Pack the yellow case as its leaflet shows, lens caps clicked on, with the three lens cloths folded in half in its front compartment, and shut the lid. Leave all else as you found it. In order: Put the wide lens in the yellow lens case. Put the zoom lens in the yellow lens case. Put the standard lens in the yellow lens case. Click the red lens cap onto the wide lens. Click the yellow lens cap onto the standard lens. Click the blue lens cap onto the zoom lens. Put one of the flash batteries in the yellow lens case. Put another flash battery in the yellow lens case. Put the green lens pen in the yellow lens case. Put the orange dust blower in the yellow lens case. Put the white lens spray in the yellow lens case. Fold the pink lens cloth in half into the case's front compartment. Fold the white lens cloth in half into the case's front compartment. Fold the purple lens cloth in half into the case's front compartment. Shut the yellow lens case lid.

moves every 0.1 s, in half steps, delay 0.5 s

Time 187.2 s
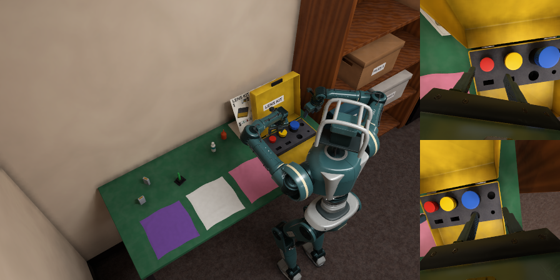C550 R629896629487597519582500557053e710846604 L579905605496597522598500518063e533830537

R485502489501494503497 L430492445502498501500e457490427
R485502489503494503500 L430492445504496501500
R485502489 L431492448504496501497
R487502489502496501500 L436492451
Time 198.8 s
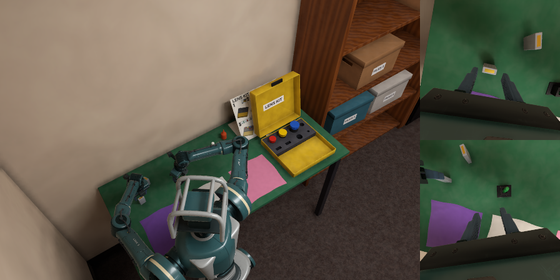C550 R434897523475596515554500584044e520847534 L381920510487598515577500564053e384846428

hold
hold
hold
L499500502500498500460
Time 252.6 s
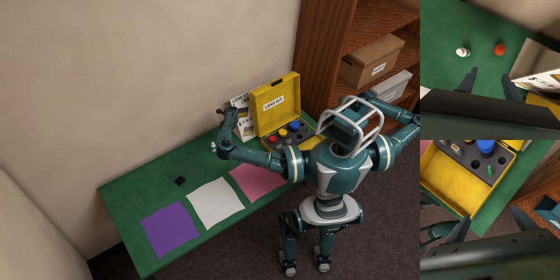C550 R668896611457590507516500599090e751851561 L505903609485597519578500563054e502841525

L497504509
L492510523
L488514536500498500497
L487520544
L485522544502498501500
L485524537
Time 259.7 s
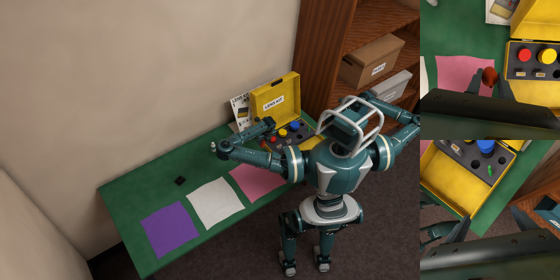C550 R668896611457590507516500599090e751851561 L558897581491597523594501534032e501838522

L583506542500520500500e560494573
L583506542501520498500e563496565
L585506543501520498500
L579510541502518501500
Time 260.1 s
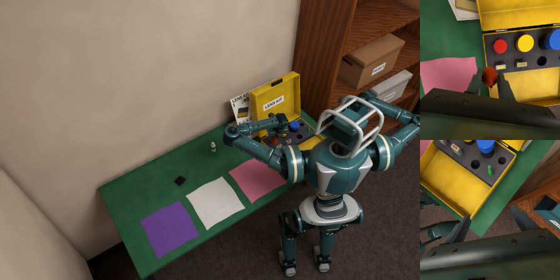C550 R668896611457590507516500599090e751851561 L577898588495597524598501519032e510835542

L571516539502514501500
L561522539501508498500
L553528537501504498500
L546532534
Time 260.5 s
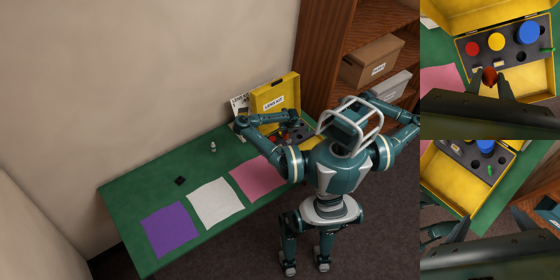C550 R668896611457590507516500599090e751851561 L595900597499597524600500504032e524833558

L540536532
L531536527e537514516
Re500498500 L521536520
L513534513
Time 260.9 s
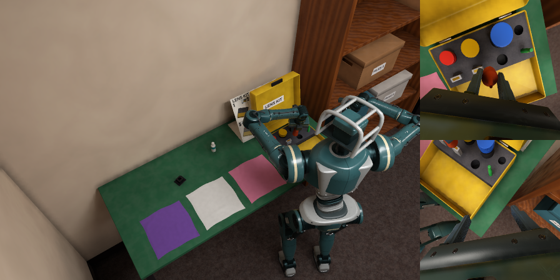C550 R668896611457590507516500599090e751851561 L610904605501597524600500495032e538836568

L506530508
L501524503
L499510502
L500504500
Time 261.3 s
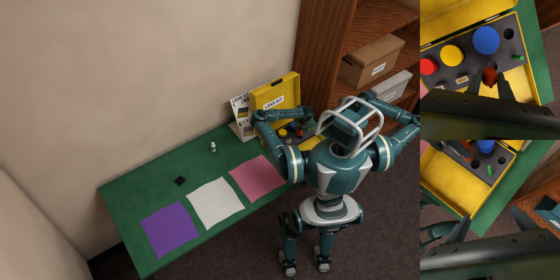C550 R668897611457590507516500599090e751852561 L618912611501597524600500495032e548840574

hold
hold
hold
L500502500
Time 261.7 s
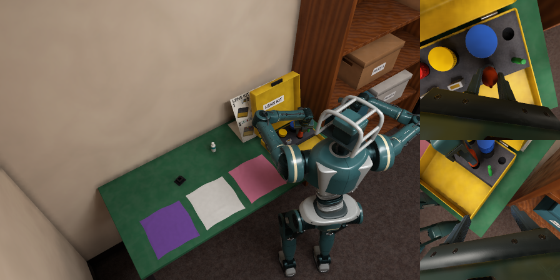C550 R668897611457590507516500599090e751851561 L620918613501597524600500495032e550843575

L499504502
L499506502
L499508502
L499510502
L500510500
L500510500
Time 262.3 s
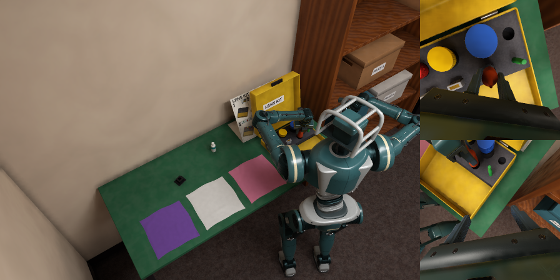C550 R668896611457590507516500599090e751851561 L620918613501597525600500495032e550844575

L500510500
L500512500
L498514499
L498518499
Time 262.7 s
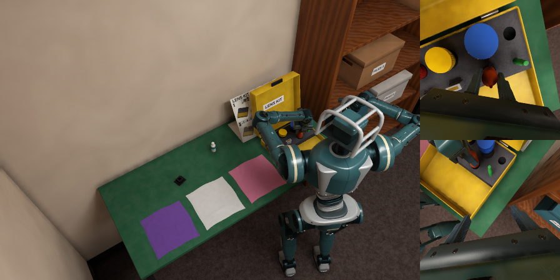C550 R668896611457590507516500599090e751851561 L619920613501597524600500495032e551845575

L500518500
L500514500
L500508500
L500504500
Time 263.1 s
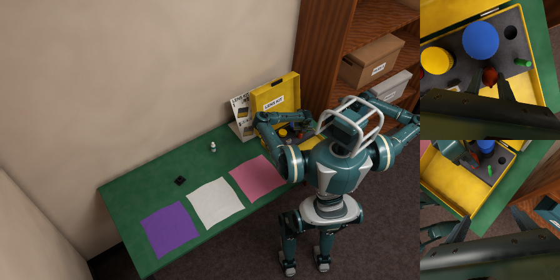C550 R668896611457590507516500599090e751851561 L620922613501597525600500495032e551846575

L500502500
hold
hold
hold
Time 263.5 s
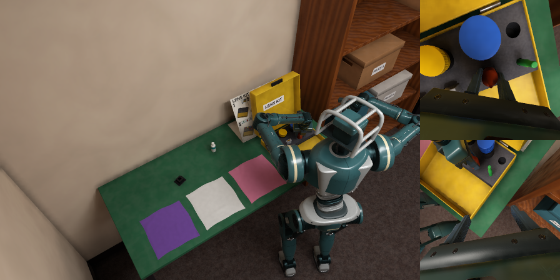C550 R668896611457590507516500599090e751851561 L619926613501597524600500495032e551848575

hold
L500500500500502500510
L500500500500502500503
L500500500500500500515
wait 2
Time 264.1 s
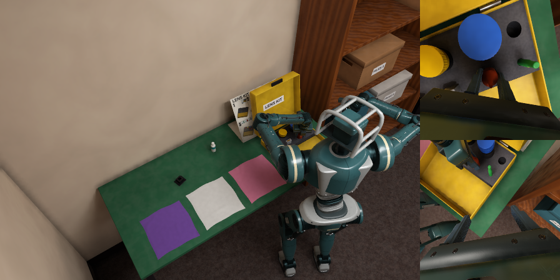C550 R668896611457590507516500599090e751851561 L619927613501597524600500495032e551849575

hold
hold
hold
L500492500
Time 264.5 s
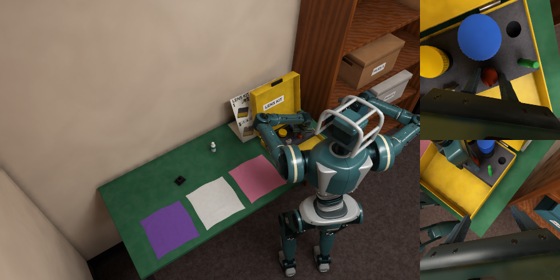C550 R668896611457590507516500599090e751851561 L619927613501597525600500495044e551849575

L500480500
L500456500
L499436497
L492426493
L482428485
L463438473e460462480
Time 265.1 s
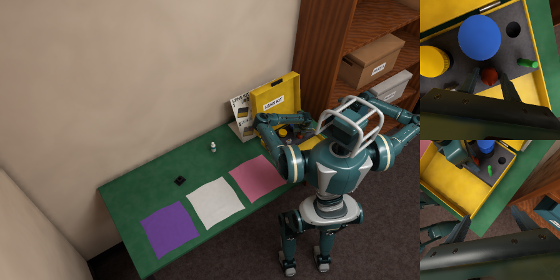C550 R668896611457590507516500599090e751851561 L619925613501597525600500495048e551849575

L446454461e443462468
L433466455500498500500e435476461
L430472451498496499500e432486456
L425480454498492499500e430488449
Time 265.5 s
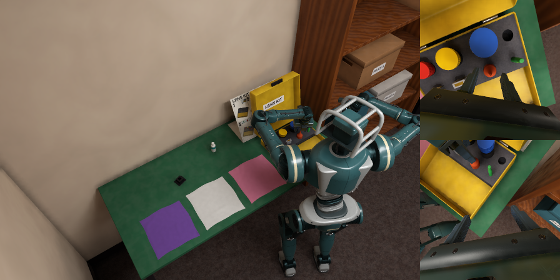C550 R668896611457590507516500599090e751851561 L618912612501597525600500495048e549843574

L418490456497486501497
L415496459497482501500
L414498461498478499500
L413502463496478499500
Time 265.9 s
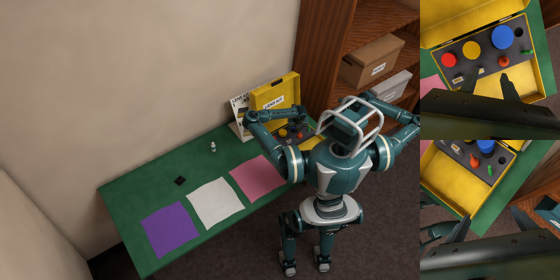C550 R668896611457590507516500599090e751851561 L606902604501597525600500495048e537835568

L413502463496478501500
L413500463497478501500e449504420
L413500463497478501497e456506418
L414500461496478499500e461514413
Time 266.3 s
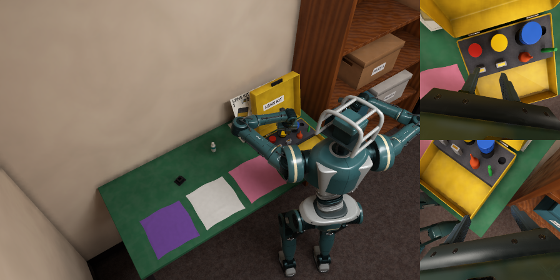C550 R668896611457590507516500599090e751851561 L588899595499597524600500506045e521834555

L416502461496478499500e466516411
L415502465498478499500
L415500472497478501500
L411500487497480501500
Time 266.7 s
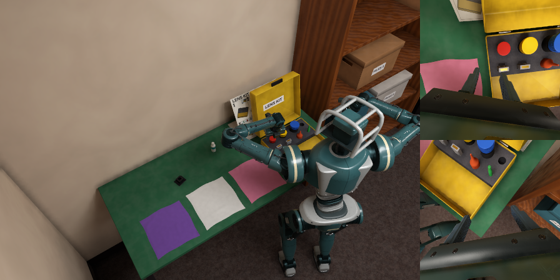C550 R668897611457590507516500599090e751851561 L569899587495597522597500523045e508836539

L413504503500484500500
L411506515500484500500
L410506523499484502500
L411506525499486502500
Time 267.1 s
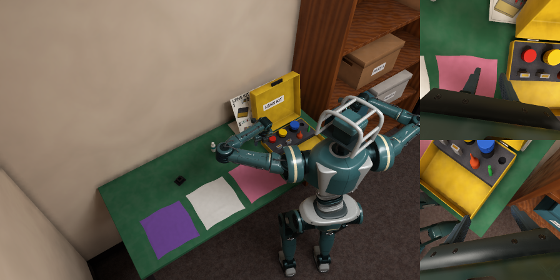C550 R668897611457590507516500599090e751851561 L550900579493598519592500539042e500840519

L411504525500486500500
L409504527500486500500
L411504527500486500500
L413506526502486501500
